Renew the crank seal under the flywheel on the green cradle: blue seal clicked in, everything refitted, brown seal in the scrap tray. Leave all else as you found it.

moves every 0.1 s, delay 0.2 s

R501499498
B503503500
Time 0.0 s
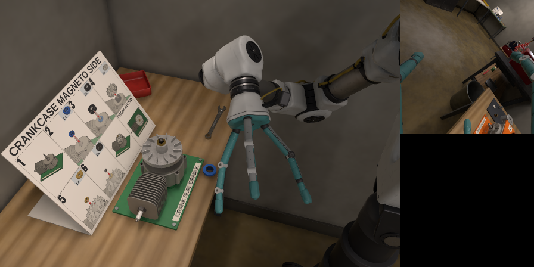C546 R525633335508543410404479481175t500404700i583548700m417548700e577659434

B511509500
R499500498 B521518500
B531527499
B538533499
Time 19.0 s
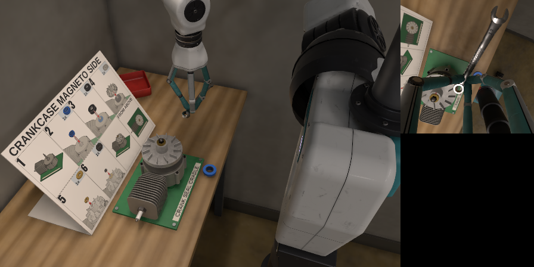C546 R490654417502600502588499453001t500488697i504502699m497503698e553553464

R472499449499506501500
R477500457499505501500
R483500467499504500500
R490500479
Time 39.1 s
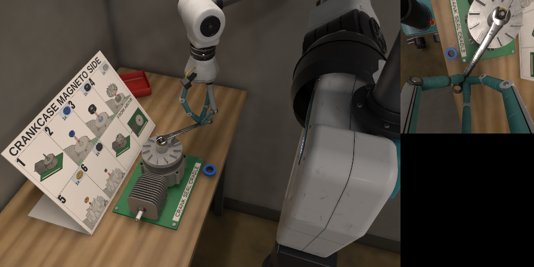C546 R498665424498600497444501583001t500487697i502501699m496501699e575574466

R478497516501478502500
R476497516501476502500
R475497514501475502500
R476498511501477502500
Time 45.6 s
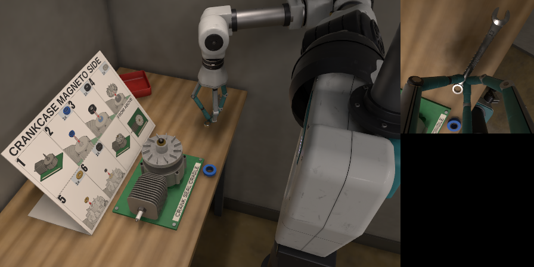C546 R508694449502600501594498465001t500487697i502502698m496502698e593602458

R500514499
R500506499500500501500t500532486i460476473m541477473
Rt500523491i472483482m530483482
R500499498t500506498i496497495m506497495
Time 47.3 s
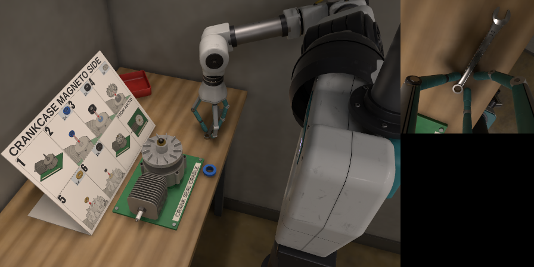C546 R508701449501600501594499465027t500480700i517510699m483510699e592604457

hold
R500487498
R497475499500502500500t500501499
R487467499500509500500t500501500i499500501
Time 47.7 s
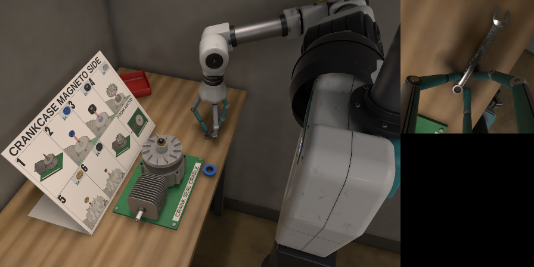C546 R508700449501600501594499465027t500480700i517510699m483510699e593604457

R475467501500518500500
R468471501500524500500e473498510
R466476502500526500500e474519503
R467479499500526500500e475534498
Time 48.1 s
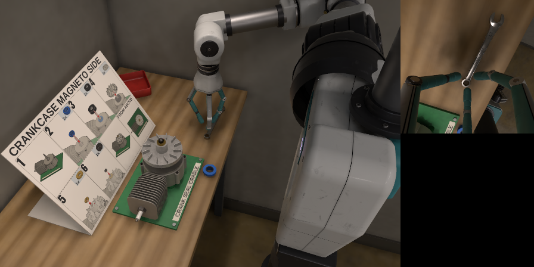C546 R501690450501600501586499450026t500481700i517510700m483510699e587600460

R465475495500529500500e470539496
R462467490500535500500e462538496
R463459483500539500500e459525499
R469453475500540500500e460505505
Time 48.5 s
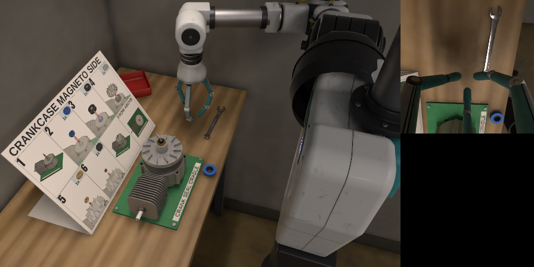C546 R489682449501600500564499423026t500481700i516510700m483510699e577613459

R477450468501538500500e465488509
R483451463501537500500e468481510
R487456457500536500500e470481509
R488464450499537500500e466484506
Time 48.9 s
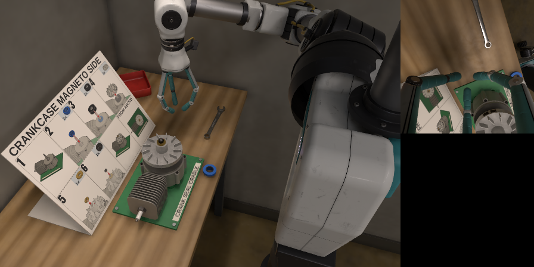C546 R480666439501600500523500403026t500481700i516510700m483510699e563613461

R488474445499536500500e464488504
R488484441499535500500e462491501
R489492442499533500500e462494498
R491496445499530500500e464493497
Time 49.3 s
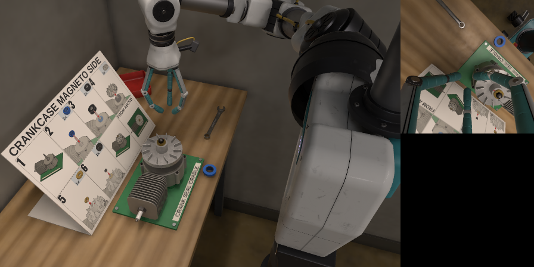C546 R475656422501600500480500402026t500481700i516510700m483510699e549609462

R493501456500524500500e472492498
R495505469500516500500e483491500
R498506481499509500500e494492501
R500504491499505500500
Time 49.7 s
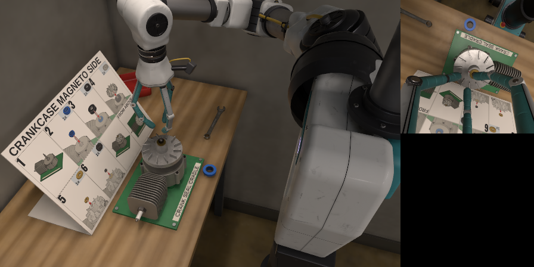C546 R472656405501600500451500413026t500481700i516510700m483510699e536607461

hold
hold
hold
R500507498500501500500
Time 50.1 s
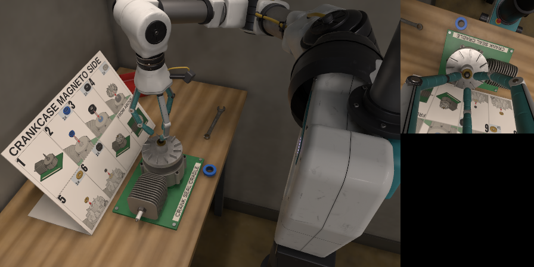C546 R472657404501600499448500415026t500481700i516510700m483510699e536606461

R501514498500503500500
R501517498500504500500
R501514499
R501508499500502500500
hold
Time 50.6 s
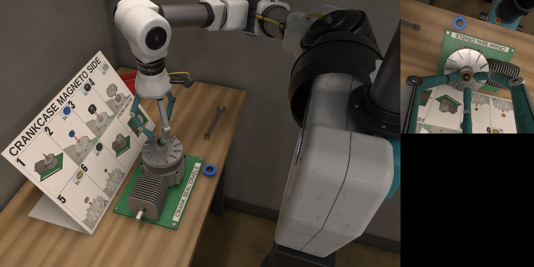C546 R472662404501600499445500416026t500481700i516510700m483510699e537608461

hold
Rt500503500i497498500m502499501
Rt500506500i495496500m504498501
Ri495496500m504498500
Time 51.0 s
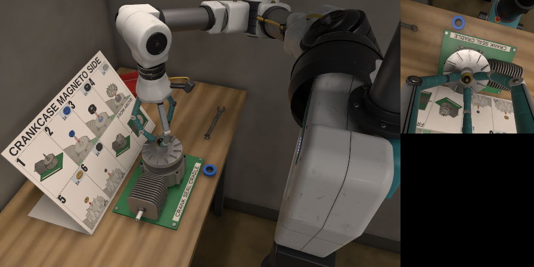C546 R472664404501600499444499417025t500481700i516510700m483510699e537608461

Rt500506500i495497500m505497500
Rt500506500i494497500m505497500
Rt500506500i494497500m505497500
Rt500500499i499499499m505497499
